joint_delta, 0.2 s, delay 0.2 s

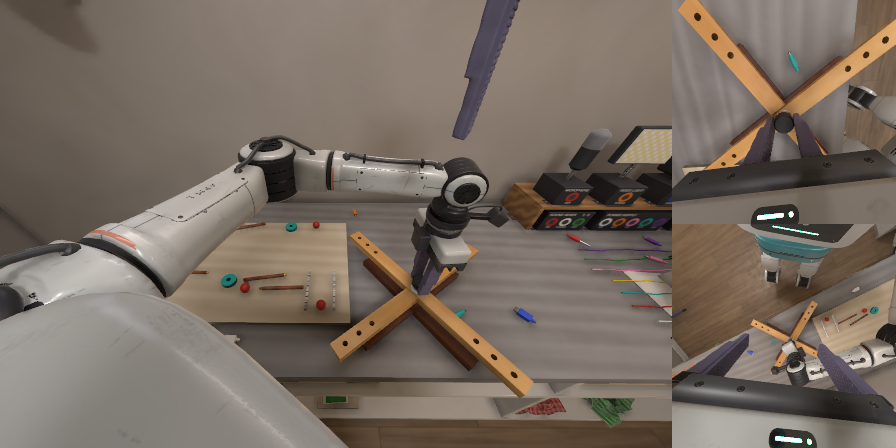R joints 149 2 -110 63 150 -105 59, 372 7 474, 0 0 -100, 0 100 0, 128. L joints 87 20 -90 83 88 -89 -167, 503 71 98, 0 0 -100, -77 -64 0, 34. Torso joints 353. Base. Head 36 40. Camera 139 49 531, 62 44 -64, 58 -81 0

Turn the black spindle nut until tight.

L500500500500499500507512 B500500500
